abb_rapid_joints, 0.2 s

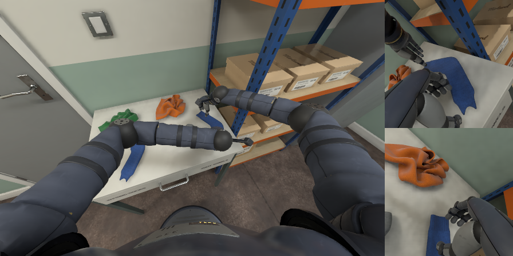R joints 74 31 -90 75 -123 47 -143, 672 -124 859, 0 0 -100, 95 32 0, 46, tips 15 16 124, 21 77 125, 4 77 125, -13 78 122, -27 79 109. L joints 69 -4 -98 93 30 -85 92, 453 -157 854, 3 0 -100, -98 18 -3, 52, tips 15 -14 124, 21 -80 125, 4 -80 125, -13 -81 121, -28 -82 109. Torso joints 703. Base. Head -5 52. Camera 125 -7 1407, 61 -5 -79, -9 -100 0
T_ROB_R: MoveAbsJ [73.5,30.5,-89.8,74.9,-123.1,46.7,-143.0], vmax, fine, tool0;
T_ROB_R: g_MoveTo 46.2;
T_ROB_R: Set_thumb [15.3,16.0,124.0];
T_ROB_R: Set_index [20.9,77.2,125.2];
T_ROB_R: Set_middle [4.1,77.1,125.4];
T_ROB_R: Set_ring [-12.6,77.6,121.7];
T_ROB_R: Set_little [-27.3,79.4,109.3];
T_ROB_L: MoveAbsJ [68.9,-3.6,-98.2,92.6,29.6,-84.7,91.9], vmax, fine, tool0;
T_ROB_L: g_MoveTo 51.6;
T_ROB_L: Set_thumb [15.2,-13.6,124.2];
T_ROB_L: Set_index [21.0,-80.5,125.1];
T_ROB_L: Set_middle [3.6,-80.1,125.1];
T_ROB_L: Set_ring [-12.6,-80.6,121.3];
T_ROB_L: Set_little [-27.7,-82.5,108.8];
Set_torso [702.6];
Set_base [0.0,0.0,0.0];
Set_head [-5.0,52.0];

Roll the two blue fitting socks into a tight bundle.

T_ROB_R: MoveAbsJ [71.9,29.9,-90.2,73.6,-125.0,44.6,-142.3], vmax, fine, tool0;
T_ROB_R: g_MoveTo 45.8;
T_ROB_R: Set_index [20.9,76.9,125.9];
T_ROB_R: Set_middle [4.3,76.7,124.6];
T_ROB_R: Set_ring [-12.6,77.3,121.7];
T_ROB_R: Set_little [-27.2,79.5,109.3];
T_ROB_L: MoveAbsJ [64.2,-4.5,-96.1,89.7,25.1,-84.1,88.6], vmax, fine, tool0;
T_ROB_L: g_MoveTo 52.0;
T_ROB_L: Set_thumb [15.4,-13.8,124.2];
T_ROB_L: Set_index [20.9,-80.2,125.1];
T_ROB_L: Set_middle [3.7,-79.8,125.0];
T_ROB_L: Set_ring [-12.6,-80.3,121.3];
T_ROB_L: Set_little [-27.7,-82.7,108.8];
Set_torso [704.0];
Set_head [-4.9,52.0];
